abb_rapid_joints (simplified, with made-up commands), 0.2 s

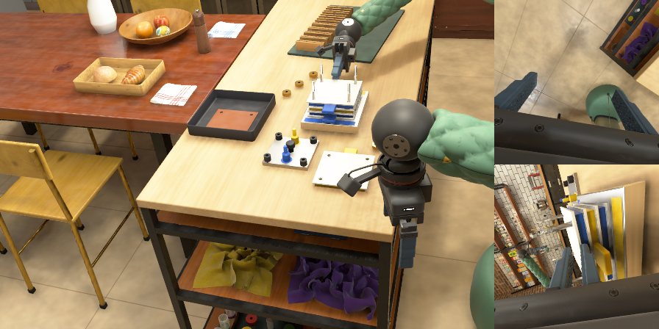R joints 110 80 -119 118 -11 32 2, 687 -310 91, 33 91 -24, -8 -23 -97, 13. L joints 142 69 -126 98 109 -100 25, 692 559 262, 0 0 -100, 0 -100 0, 110. Torso joints 459. Base. Camera 859 1207 927, 8 -80 -60, -99 0 -13
T_ROB_R: MoveAbsJ [109.6,79.5,-119.1,117.6,-11.1,32.3,2.1], v10, fine, tool0;
T_ROB_R: g_MoveTo 12.8;
T_ROB_L: MoveAbsJ [141.7,68.6,-126.1,97.9,108.5,-100.3,25.3], v10, fine, tool0;
T_ROB_L: g_MoveTo 110.0;
Set_torso [458.9];
Set_base [0.0,0.0,0.0];

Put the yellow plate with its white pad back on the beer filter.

T_ROB_R: MoveAbsJ [110.1,80.7,-119.2,117.5,-12.2,33.5,3.1], v60, fine, tool0;
Set_base [0.1,-0.1,0.0];
